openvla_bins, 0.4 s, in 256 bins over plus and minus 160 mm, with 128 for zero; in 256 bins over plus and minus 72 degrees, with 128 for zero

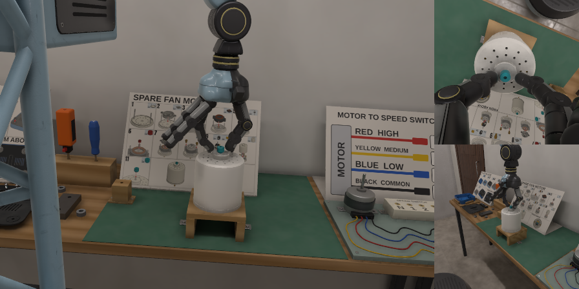R 7 -4 896, -7 95 31, -96 2 -28, 26, tips 0 -26 176, 30 125 157, 0 24 178, -30 123 158. Base. Camera 1285, 6 -95 -32

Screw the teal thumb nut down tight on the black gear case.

130 128 128 126 127 132 44 128 128 128 128 128 128 128 128 128 128 128 128 128 128 128
